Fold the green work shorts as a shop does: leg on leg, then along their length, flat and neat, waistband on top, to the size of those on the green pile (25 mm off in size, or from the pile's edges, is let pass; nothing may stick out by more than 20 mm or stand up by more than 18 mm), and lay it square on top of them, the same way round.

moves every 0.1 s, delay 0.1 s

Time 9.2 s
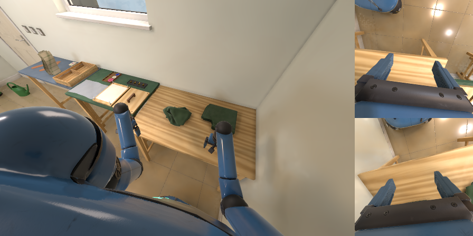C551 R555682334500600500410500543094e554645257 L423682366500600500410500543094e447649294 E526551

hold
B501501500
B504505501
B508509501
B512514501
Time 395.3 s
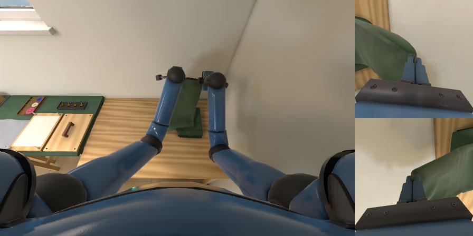C557 R536626400492564577496577436007e548638293 L499623404501565576512424564007e470630299 E500557

R503500503498500498500 L502503504499500499500
R503501504499500498500 L503503505499500498500
R503501505499500498500 L503503506498500498500
R504501505498500498500 L503504506498500498500
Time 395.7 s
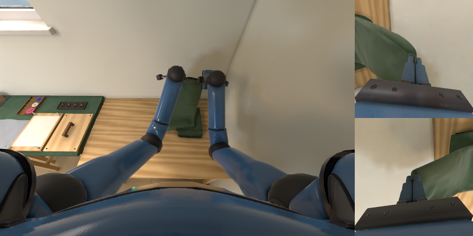C557 R537627401493566575498575434007e548637294 L500625406502566575511425566007e471629300 E500557

R504501505498500498500 L503504506499499498500
R503501505499500498500 L503504506499499498500
R503501504499500498500 L503503505499500498500
R503501504499500498500 L502503505499500498500
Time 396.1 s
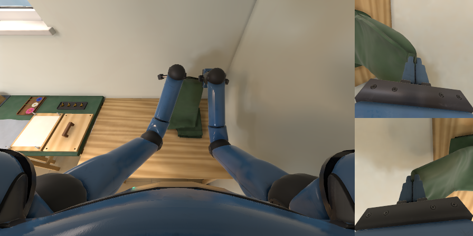C557 R538628404495568573500573432007e548636297 L501627409503568573508427567007e471627303 E500557

R503500503499500498500 L502503504498500498500
R502500502499500498500 L502502502
hold
L500499500
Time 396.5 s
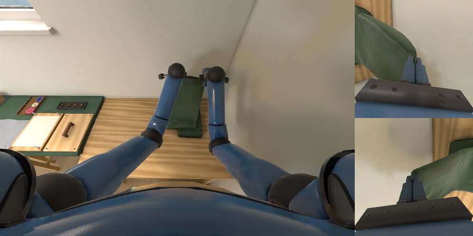C557 R539628405497569572502572431007e548634299 L502628411505569572506428569007e471626304 E500557

hold
hold
R501499499
hold
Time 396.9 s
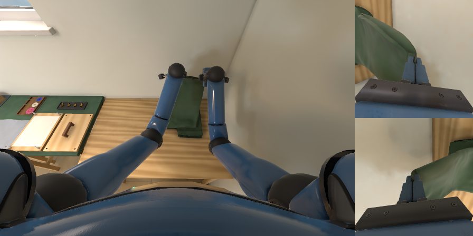C557 R539628405497569572502572431007e548635299 L502628411505569572506428569007e471626304 E500557

hold
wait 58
R501499502 L500499501
R501499504 L501500503
R502499505 L501500505
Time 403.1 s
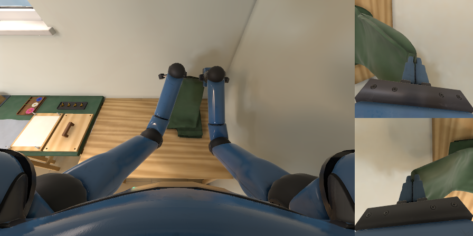C557 R539628406497569572502572431007e548634299 L502628411505569572506428569007e471626304 E500557

R502500506 L502500507
R502500507 L502499507
R501500507 L501500507
R501502508499500499500 L500502507499500500500
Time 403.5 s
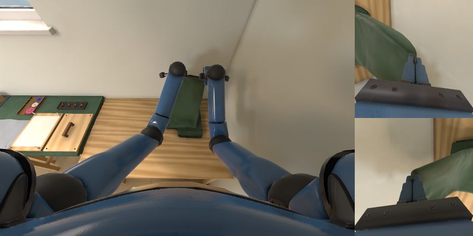C557 R540629409497569572502572431007e548633301 L503629414505569572506428569007e472624306 E500557

R500504508 L500505507
R500506508499500500500 L499506507499500500500
R500506507 L499506506
L500503504
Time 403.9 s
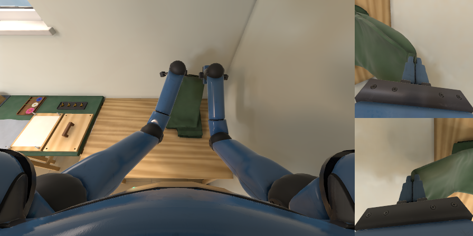C557 R540631413498571571503571429007e548631304 L503631418506571571506429570007e472621309 E500557

R500500500
hold
hold
hold
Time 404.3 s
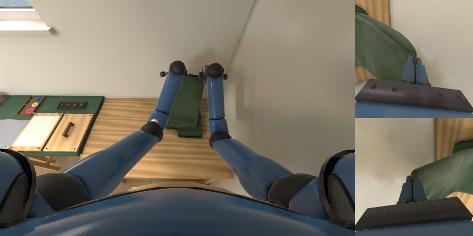C557 R540632414497571571503571429007e548631304 L503632419506571571506429570007e472621309 E500557

hold
hold
hold
hold
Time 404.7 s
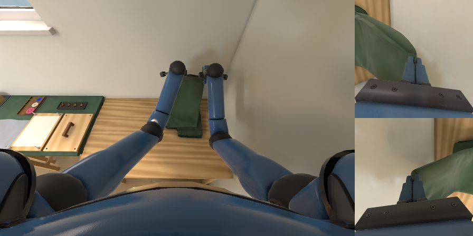C557 R540632414497571571503571429007e548631303 L503632419506571571506429570007e472621309 E500557

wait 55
R500500500
R500504504 L499503503499500500500
R500507509499500500500 L499507508
R500511513 L499511512
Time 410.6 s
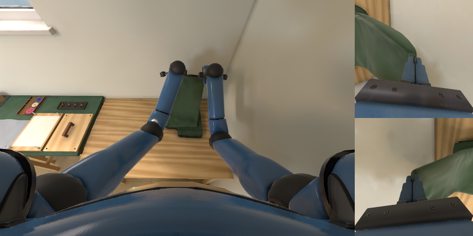C557 R540632415497571571503571429007e548631304 L503632419506571570506430571007e472621309 E500557

R500513516 L499513514
R500513516499501500500 L499514515499500500500
R500513514 L500513514
R500514513 L500513512
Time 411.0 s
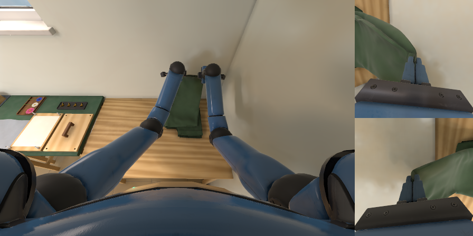C557 R540638421498572569502569428007e548628307 L503638425505572570506430571007e472617312 E500557

R500514511 L500514510
R500514511 L500515510
R500515512 L499515510
R500516511 L499515510
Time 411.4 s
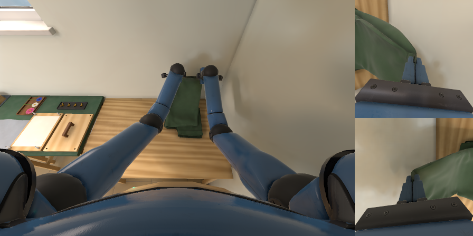C557 R540645427498572569502569428007e548625310 L503645431505572569506430572007e472613316 E500557

R500515510 L500515511
R500513510 L500514510
R500512509 L500512508
R500511506 L500510506
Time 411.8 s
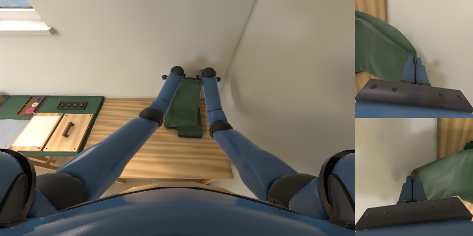C557 R540652432498572569502569428007e548622312 L503652436505572569506430572007e472607320 E500557

R500507505 L500507504
R500503502 L500503502
L500500500
hold
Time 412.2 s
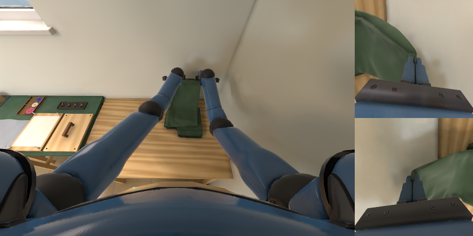C557 R540655435498572569502569428007e548620314 L503656438505572569506430571007e473601323 E500557

hold
hold
hold
hold
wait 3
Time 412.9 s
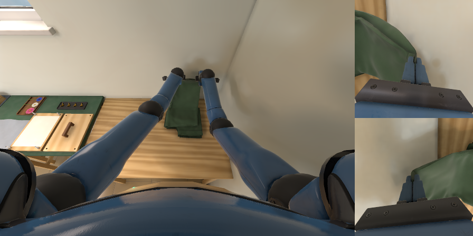C557 R540655434498572569502569428007e548620314 L503656438505572569506430572007e473601323 E500557

R501504495 L500503494
R501508490 L500508489
R501511485501499499500 L500511485
R500511483 L500511483501500500500
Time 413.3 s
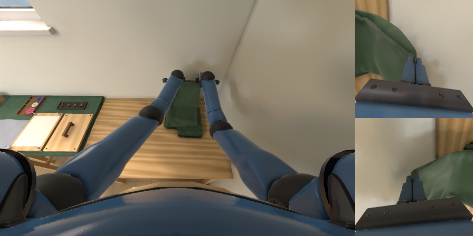C557 R540659431498572570503570428007e548624310 L503659434506572569506430572007e472609318 E500557

R500514481501500500500 L500514481
R501514481 L500514481501500500500
R501514480502500500500 L500514481502500500500
R501513480 L500514480502500500500
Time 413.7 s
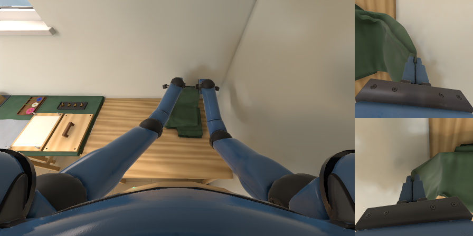C557 R540665423498570571503571430007e549632302 L503665426506570571506429570007e471620310 E500557

R501514479502500500500 L500514480502499500500
R501514479503500500500 L501514479502499499500
R500515478 L500515478503500499500
R500515478502500500500 L500516478503500500500
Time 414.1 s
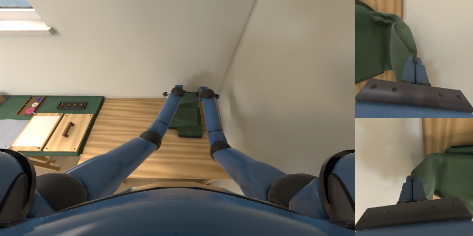C557 R541672413497568573503573432006e549640291 L503672417506568573505426568007e468630300 E500557

R500516478503500500500 L500517479502500500500
R501517478503500500500 L500517479503500500500
R501518478503500500500 L500518479503500500500
R500519478503501500500 L500519479503500500500
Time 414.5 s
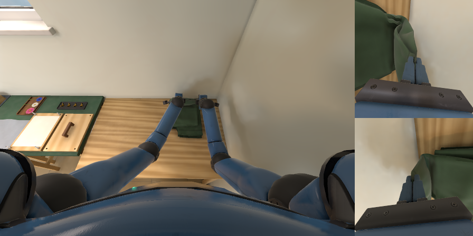C557 R541679404497565576502576435007e550645280 L503679408506565576505424565007e466637290 E500557

R500520478503501500500 L500520479503500500500
R501521478504500500500 L500521478503500500500
R501521478504500500500 L500521478504500499500
R500522477504500500500 L500522477504500499500
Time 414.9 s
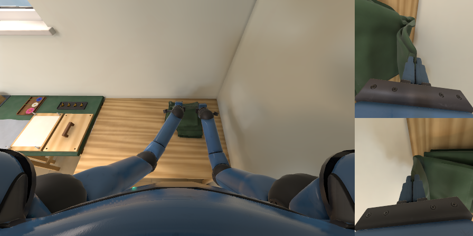C557 R541689394498561579502579439007e551649268 L503689398506561579505421561007e464643281 E500557

R500522476504500500500 L500523477504500500500
R501523476504500500500 L500523477504500500500
R501522477504500500500 L500522477504500500500
R500521478504500500500 L499521479504500500500
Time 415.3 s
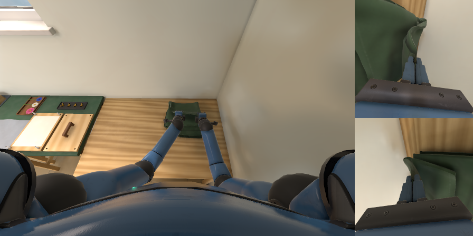C557 R541699384497556583502583444007e552651257 L503699388507556582505417556007e461647272 E500557

R500520479503500500500 L499520480503500499500
R500520479503500500500 L500520480503500499500
R500518480503500500500 L500518481503500500500
R501517481503500500500 L500517482503500500500
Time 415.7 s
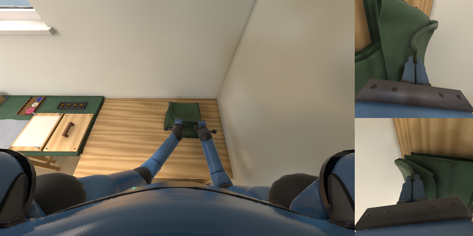C557 R541707376497553585502585447007e553652251 L503707380507553585504415552007e459648268 E500557

R501514483503500500500 L500514484503500500500
R500512484503500500500 L500512485503500500500
R501509485 L500509486
R501507486501500500500 L500507487502500500500
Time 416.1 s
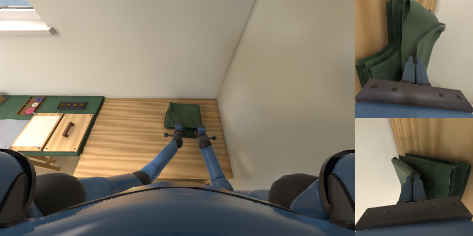C557 R541713369497549587502587451007e553652246 L503713373507549587505413549007e458649264 E500557

R500505487501500500500 L499505487
R500505488501500500500 L499505488
R500503490 L500503491501499500500
R500502492501500500500 L500503493
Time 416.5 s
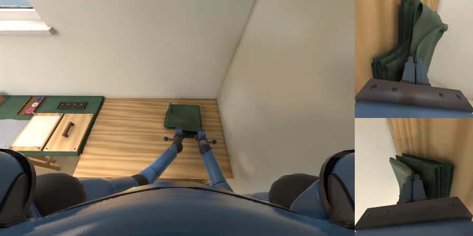C557 R541715364497548588502588452007e554652242 L503715368507548588504412548007e457650260 E500557

R501502495 L500502496
hold
L500499500
hold
hold
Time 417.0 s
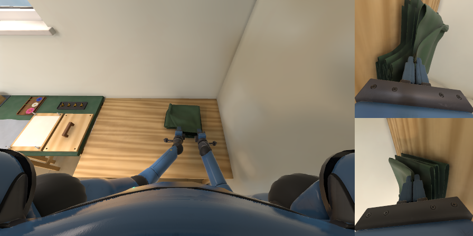C557 R541716362497547588502588453007e554652240 L503716366507547588504412547007e456650259 E500557

hold
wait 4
R501494504499501500500 L500494504
R501488509498501500500 L500489508499500500500
R500484513498500500500 L499485512498500500500
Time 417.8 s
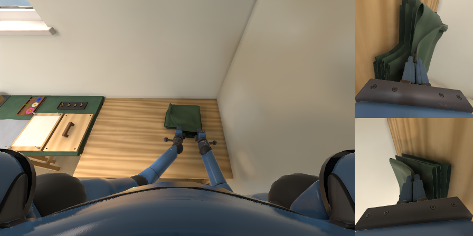C557 R541713364497549587501587451007e554652241 L503714368507548587504412548007e456650260 E500557

R500482514498500499500 L499482515497500500500
R500480516498500499500 L499480516
R500479518498500500500 L499479517498500500500
R500476519497500500500 L500477519497500500500
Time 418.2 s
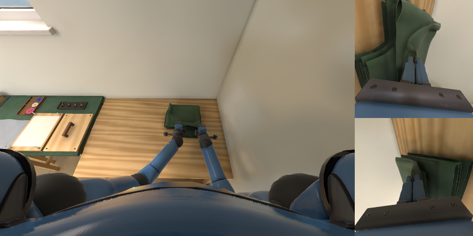C557 R541705371497551586502586449007e554652245 L503705375507551585504414551007e457650262 E500557

R500474520496500500500 L500474520497500501500
R501472522496500500500 L500472521497499501500
R501471524497500500500 L500470523496499500500
R501470525497500500500 L500470525496500500500
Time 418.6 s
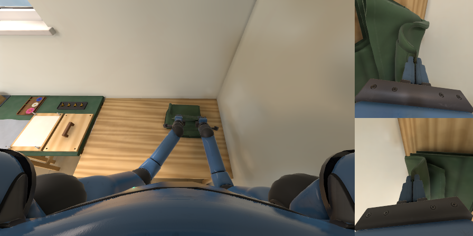C557 R541693381497556583502583444007e553652253 L503693385507556582505417556007e459648268 E500557

R500471525496500500500 L500471526497500500500
R500471526496500499500 L500471525497500501500
R500472526496500499500 L500471525496500501500
R501473526496501500500 L500472526496499500500
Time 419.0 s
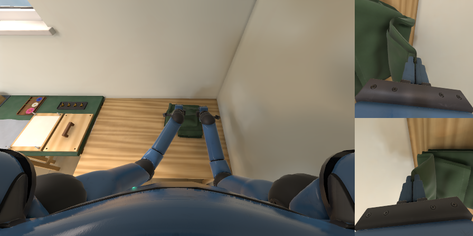C557 R541682390497560580503580440007e552650262 L504682394506560580506420560007e462645275 E500557

R501474526496501500500 L500473527496499500500
R501475526497500500500 L500475526496500500500
R501476526497500500500 L500477525496500500500
R500479525497500500500 L500480524497500501500
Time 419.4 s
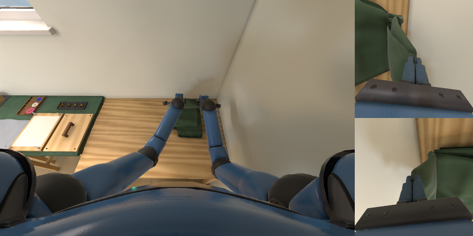C557 R541670404498565576502576435007e550645281 L504670407506566575505424565007e466637291 E500557

R500480525497500500500 L500480524498500501500
R501482524497500500500 L500482524498500500500
R501482524 L500482524498500500500
R500484523498500499500 L500484523498500500500
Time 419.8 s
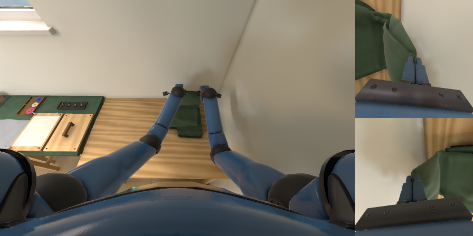C557 R541662415497568573502573432007e549638294 L504662418506568573506427568007e469628302 E500557

R501486521498500499500 L500485520498500500500
R501488517498500500500 L500488516497500500500
R500491512498500500500 L500491512
R500494506 L500494506
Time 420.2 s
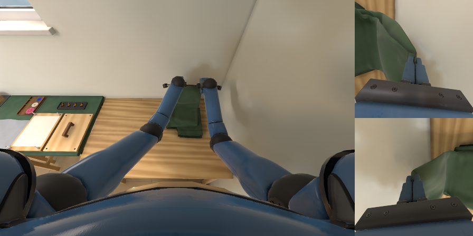C557 R542657423498571571503571429007e549631303 L504657426506570571506429570007e471620310 E500557

L500497501
hold
hold
hold
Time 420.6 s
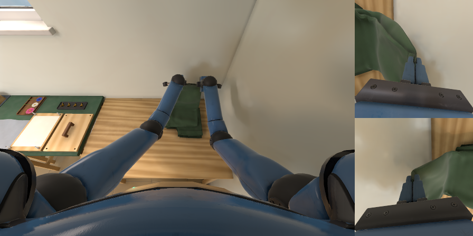C557 R542657423498571571503571429007e549631304 L504657427506570571506429570007e471619311 E500557

hold
hold
hold
hold
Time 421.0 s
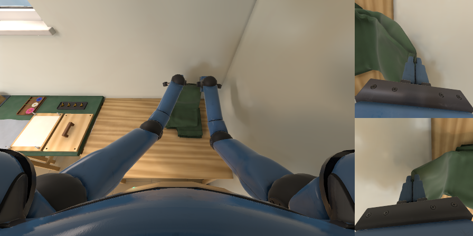C557 R542657423498571571503571429007e549631303 L504657427506570571506429570007e471619311 E500557

hold
hold
hold
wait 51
R500496495 L500496495
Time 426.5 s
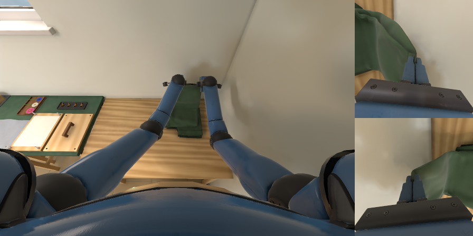C557 R542657423498571571503571429006e549631303 L504657427506570571506429570007e471619311 E500557

R501493489 L500493489
R501491485 L501491484
R501489483 L501489482
R500488481501500500500 L500489481
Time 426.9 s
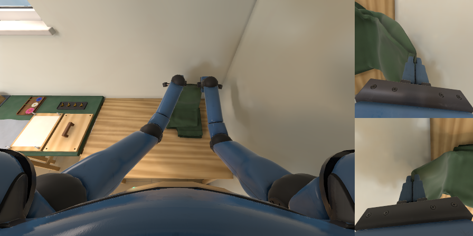C557 R542654418498571571503571429006e549634299 L504654422506570571506429570007e471624306 E500557

R500490480 L500490480
R501492480 L501493480501500500500
R501495481 L501495480
R501499480501500500500 L500498479
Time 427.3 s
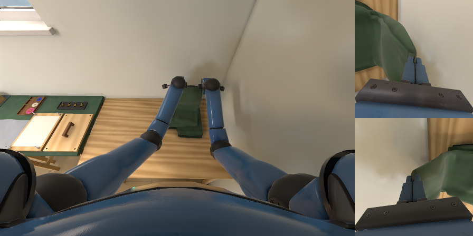C557 R542650411498570571503572430006e550637295 L505650414506570571506428569007e470629301 E500557

R501501479 L500501479501499500500
R501504477 L501505477
R501506476501500500500 L501506475501500500500
R500507475 L500507475
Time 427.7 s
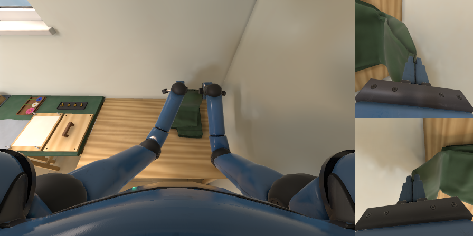C557 R542651402498569572503572431006e550642286 L505651405506569572505427569007e469635294 E500557

R500507475501500500500 L500508476
R501508478 L501508477501500500500
R501508480501500500500 L501508480
R500506483 L500507484501500500500
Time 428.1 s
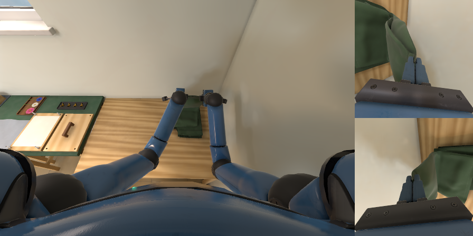C557 R543655390497568573503573432006e551648273 L505655393506568573506426567007e466642283 E500557

R500505487501501500500 L500505487
R500503493 L500502492
hold
hold
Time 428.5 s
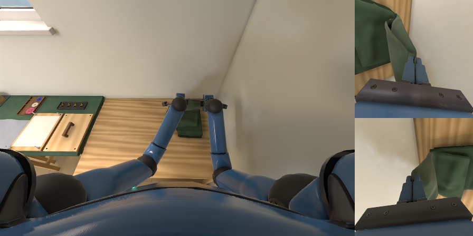C557 R543656386498567574502574433006e551649269 L505656389506567574506426567007e465643280 E500557

L500500501
hold
hold
hold
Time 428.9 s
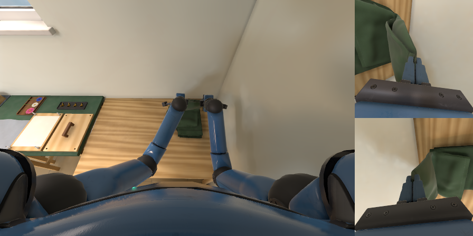C557 R543657386498567574502574433006e551649269 L505657389506567574506426567007e465643279 E500557

hold
hold
hold
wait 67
R500503496496500500500 L500504496496500500500
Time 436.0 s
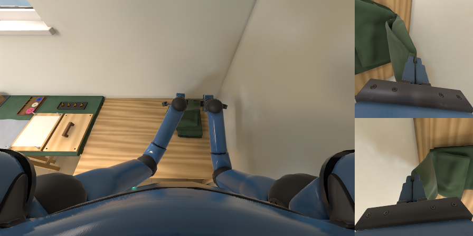C557 R543657386498567574502574433006e551649269 L505656389506567574506426567007e465643280 E500557

R500507493492500500500 L500508493492500501500
R501510490491500499500 L500510490491500501500
R501511489491500499500 L500511488491500501500
R500512488491500500500 L500512487491500501500
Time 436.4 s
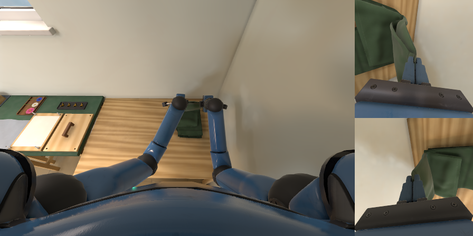C557 R543660382498575566503566425006e551648271 L505660385505575566506434575007e465643281 E500557

R500512487491500500500 L500513487491500501500
R500513486491500500500 L500513487491500501500
R500513486491500500500 L500513487491500501500
R500513487490500499500 L500512487490500500500
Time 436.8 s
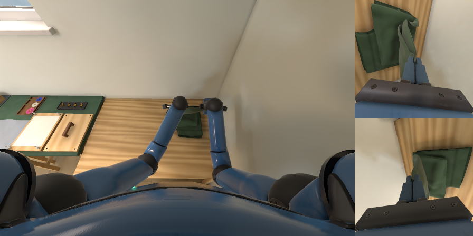C557 R543666377498583556502556417006e551648271 L505666380504583556507444583007e466642281 E500557

R500512489490500499500 L500511488490500500500
R500509491491500500500 L500509490491500501500
R500507492492500500500 L499507492491500501500
R500503495495500500500 L500504495
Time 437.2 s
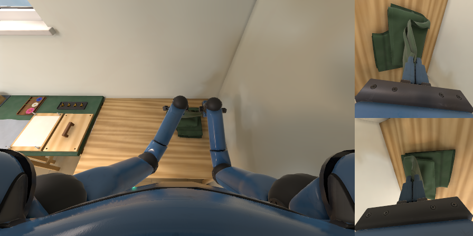C557 R543670373499589545503545411006e551648273 L505670376504589545508455589007e466642282 E500557

R500500498498500500500
hold
hold
hold
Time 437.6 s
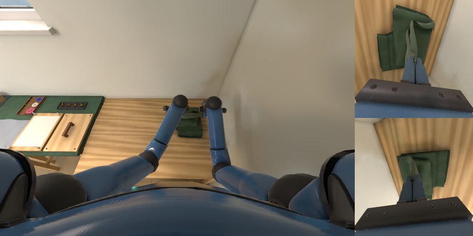C557 R543671372499591541503541409006e551647274 L505672374503591541508459591007e466641283 E500557

hold
hold
hold
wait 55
R500493499 L500493500
